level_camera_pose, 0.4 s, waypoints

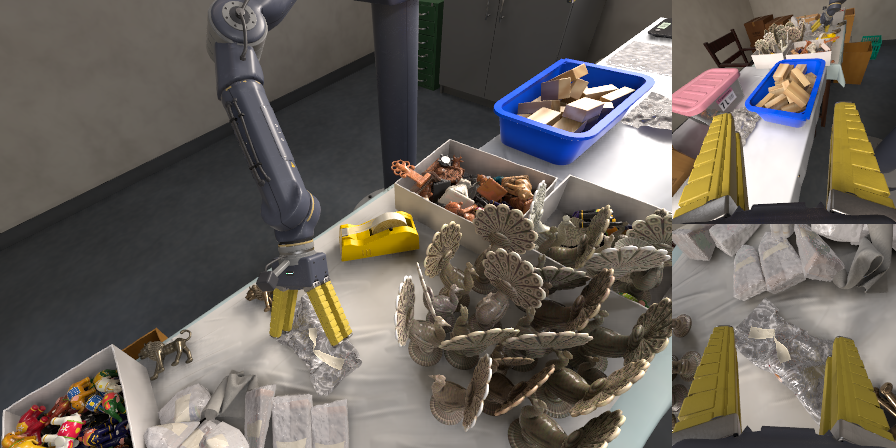R -138 579 282, 2 74 -67, -89 32 33, 109. L 708 364 1154, -43 31 -85, -88 9 47, 110. Camera 613, -11 71 69, 99 15 0
R466645320502574433411532533109 L677591539457531415412509547110

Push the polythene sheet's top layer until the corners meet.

R465645324501574433412533536110
